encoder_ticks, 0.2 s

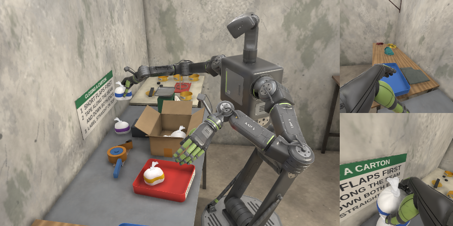R joints 44 68 -37 90 25 -77 112, 559 -572 281, 55 -6 -83, 6 -99 11, 70, tips 14 1 125, 21 87 125, 4 85 125, -12 83 122, -28 83 109. L joints 35 63 -26 135 23 -88 117, 500 301 366, 68 -31 -67, -52 -85 -13, 96, tips 15 12 123, 21 -106 124, 4 -106 125, -13 -107 122, -28 -104 102. Torso joints 473. Base. Camera 792 1128 959, -27 -85 -45, -94 33 -5
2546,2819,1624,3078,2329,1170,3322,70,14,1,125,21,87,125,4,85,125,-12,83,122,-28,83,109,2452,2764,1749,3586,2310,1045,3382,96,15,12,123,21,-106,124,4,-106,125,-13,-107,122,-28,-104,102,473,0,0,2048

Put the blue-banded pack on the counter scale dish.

2557,2805,1622,3084,2317,1154,3320,54,16,19,126,21,78,125,4,77,125,-12,80,122,-28,82,109,2451,2766,1750,3589,2310,1044,3384,96,15,12,123,21,-106,124,4,-106,125,-13,-107,122,-28,-104,102,473,0,0,2048
